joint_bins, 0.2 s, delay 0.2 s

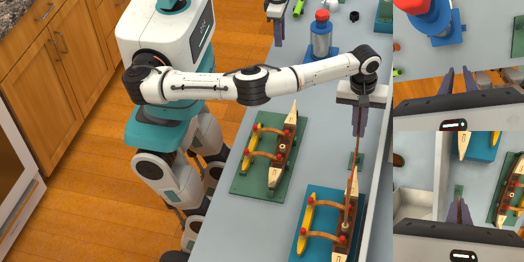R joints 99 6 -108 45 -73 85 -51, 610 -94 132, 1 -3 -100, -100 3 -1, 7. L joints 92 80 -91 138 -89 91 -124, 301 301 118, 0 0 -100, -3 -100 0, 28. Torso joints 366. Base. Camera 661 -1246 1368, -30 62 -72, 95 30 -14

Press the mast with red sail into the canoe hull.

142 152 130 181 129 124 155 0 128 128 128 128 128 128 128 55 128 128 128 128
